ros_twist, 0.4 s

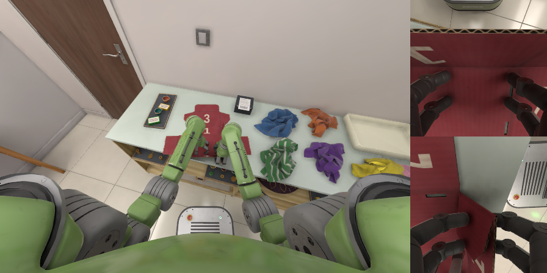R 424 -77 35, 0 14 -99, -100 2 0, 13, tips 18 -18 131, 18 11 130, -18 14 131, -18 -25 131. L 481 44 16, 1 -1 -100, 2 100 -1, 70, tips 18 43 145, 18 -43 145, -18 -43 145, -18 43 145. Base. Head 0 57. Camera 99 0 763, 54 0 -84, 0 -100 0

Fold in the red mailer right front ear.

right_twist: {linear: {x: -0.001, y: 0.001, z: 0.005}, angular: {x: 0.00, y: 0.00, z: 0.00}}
right_gripper: {position: 0.024}
right_thumb: {thumb_x: 0.000, thumb_y: -0.007, thumb_z: 0.000}
right_index: {index_x: 0.000, index_y: 0.039, index_z: 0.001}
right_middle: {middle_x: 0.000, middle_y: 0.022, middle_z: 0.004}
right_ring: {ring_x: 0.000, ring_y: 0.008, ring_z: 0.001}
left_twist: {linear: {x: 0.000, y: 0.000, z: 0.000}, angular: {x: 0.00, y: 0.00, z: 0.00}}
left_gripper: {position: 0.071}
left_thumb: {thumb_x: 0.000, thumb_y: 0.000, thumb_z: 0.000}
left_index: {index_x: 0.000, index_y: 0.000, index_z: 0.000}
left_middle: {middle_x: 0.000, middle_y: 0.000, middle_z: 0.000}
left_ring: {ring_x: 0.000, ring_y: 0.000, ring_z: 0.000}
cmd_vel: {linear: {x: 0.000, y: 0.000}, angular: {z: 0.000}}
head: {pan: 0.00, tilt: 0.00}
